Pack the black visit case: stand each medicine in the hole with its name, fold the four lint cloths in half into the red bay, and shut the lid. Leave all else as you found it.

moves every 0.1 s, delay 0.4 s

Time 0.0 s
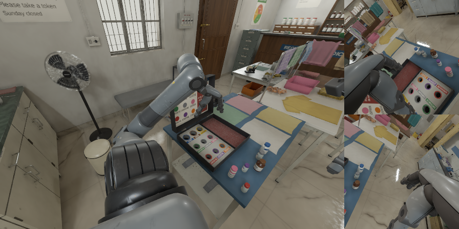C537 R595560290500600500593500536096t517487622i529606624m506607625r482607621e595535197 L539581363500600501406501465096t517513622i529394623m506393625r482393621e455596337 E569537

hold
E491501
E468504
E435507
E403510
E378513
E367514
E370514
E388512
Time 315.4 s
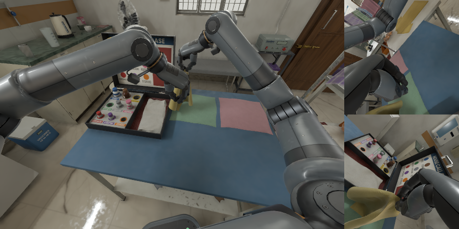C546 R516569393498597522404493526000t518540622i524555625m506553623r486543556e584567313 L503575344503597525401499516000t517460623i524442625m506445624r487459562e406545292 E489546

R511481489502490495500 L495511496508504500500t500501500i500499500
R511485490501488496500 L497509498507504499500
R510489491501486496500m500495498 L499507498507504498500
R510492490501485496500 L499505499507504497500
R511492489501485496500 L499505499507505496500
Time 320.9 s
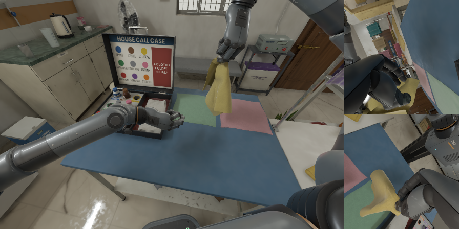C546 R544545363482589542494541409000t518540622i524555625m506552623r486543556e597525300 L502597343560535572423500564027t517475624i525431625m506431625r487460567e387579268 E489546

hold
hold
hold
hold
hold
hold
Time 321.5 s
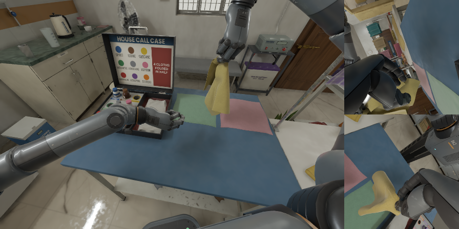C546 R544545363482589542494541409000t518540622i524555625m506552623r486543556e597525300 L502597343560535572423500564027t517475624i525431625m506431625r487460567e387579268 E489546

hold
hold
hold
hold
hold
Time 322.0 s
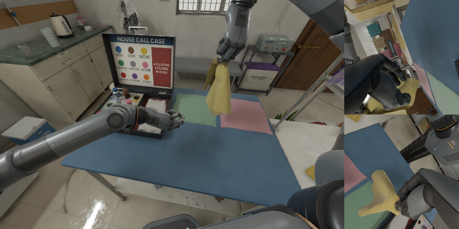C546 R544545363482589542494541409000t518540622i524555625m506552623r486543556e597525300 L502597343560535572423500564027t517475624i525431625m506431625r487460567e387579268 E489546

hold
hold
L506499503500504501500t500502500i500498500m500498500
L513498507500509501500
L518497510500512501500
L522497512500514501500
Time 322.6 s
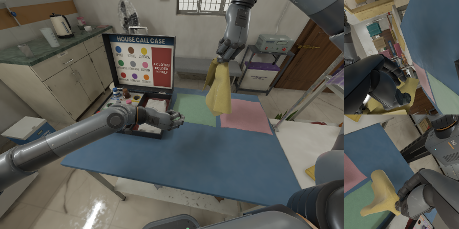C546 R544545363482589542494541409000t518540622i524555625m506552623r486543556e597525300 L502597343560535572423500564027t517475624i525431625m506431625r487460567e387579268 E489546

L523497512499515501500e531503528
L523496512499515501500e533498529
L522496512499515501500e535496527
L522497511499515500500e536494525
L523498511500513500500
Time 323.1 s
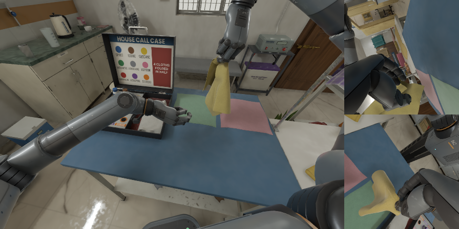C546 R544545363482589542494541409000t518540622i524555625m506552623r486543556e597525300 L512596347573536559437499578031t517477624i526429625m506429625r487460567e397582277 E489546

L525499512501511499500
L526499512501510498500
L525500511501510499500
L520500508501508499500
L513500505500505499500
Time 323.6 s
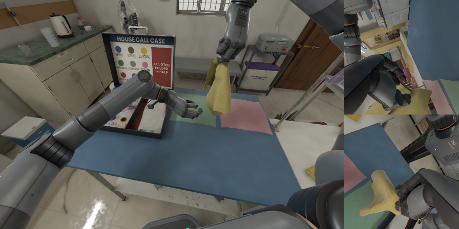C546 R544544363482589542494541409000t518540622i524555625m506552623r486543556e597525300 L525594352586537536461500592031t517477624i526429625m506429625r487460567e416580291 E489546

L506500502500502500500
hold
L499500500
hold
hold
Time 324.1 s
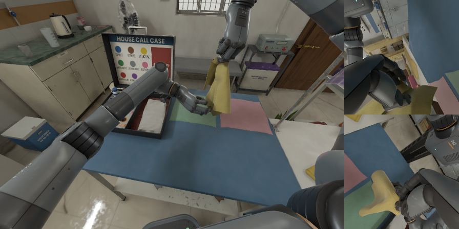C546 R544544363482589542494541409000t518540622i524555625m506552623r486543556e596525300 L536594356591534522476500597031t517477624i526429625m506429625r487460567e436576298 E489546

hold
hold
hold
hold
hold
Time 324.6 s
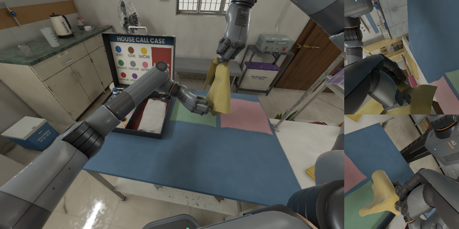C546 R544544363482589542494541409000t518540622i524555625m506552623r486543556e597525300 L536594356591534523476500597031t517477624i526429625m506429625r487460567e437575298 E489546

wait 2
L503500500
L507500499
L511499499
L513500499
L514500499
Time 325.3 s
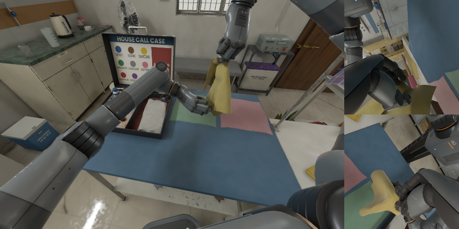C546 R544544363482589542494541409000t518540622i524555625m506552623r486543556e597525300 L536594356591534523476500597031t517477624i526429625m506429625r487460567e437575298 E489546

L514499498e509495502
L513499497e507495502
L513500497
L510500497
L506500498
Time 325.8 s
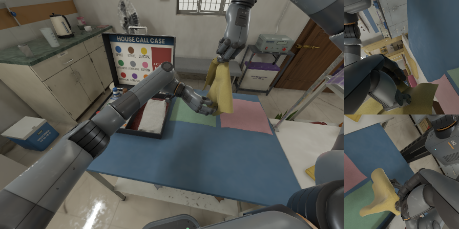C546 R544544363482589542494541409000t518540622i524555625m506552623r486543556e597525300 L542594356591534523476500597031t517477624i526429625m506429625r487460567e442575298 E489546

hold
hold
L500499500
hold
hold
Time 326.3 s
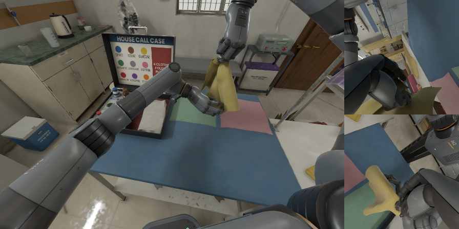C546 R544544363482589542494541409000t518540622i524555625m506552623r486543556e596525300 L548594354591534523476500597031t517477624i526429625m506429625r487460567e446573299 E489546

hold
hold
hold
Lt500498500i500502500m500502500
Lt500494500i499506500m500506500
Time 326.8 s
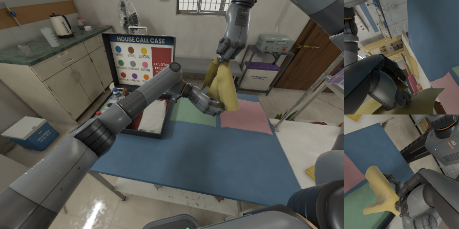C546 R544544363482589542494541409000t518540622i524555625m506552623r486543556e597525300 L548594354591534523476500597031t517477624i526429625m506429625r487460567e446573299 E489546

hold
Lt500495500i499506500m500506500
Lt500495500i499506500m500506500
Lt500496500i499506500m500506500
Lt500495500i499507500m500506500
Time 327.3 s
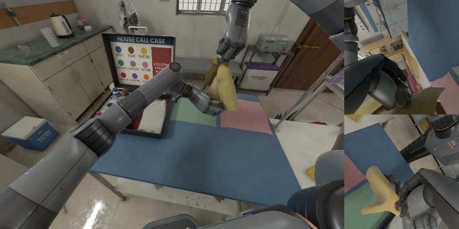C546 R544544363482589542494541409000t518540622i524555625m506552623r486543556e597525300 L548594354591534523476500597027t517475624i525432625m506432625r487460567e446573299 E489546

Lt500495500i499507500m500506500
Lt500495500i499507500m500506500
Lt500495500i499507499m500506499
Lt500495499i499507498m500507499
Lt500495500m500506500
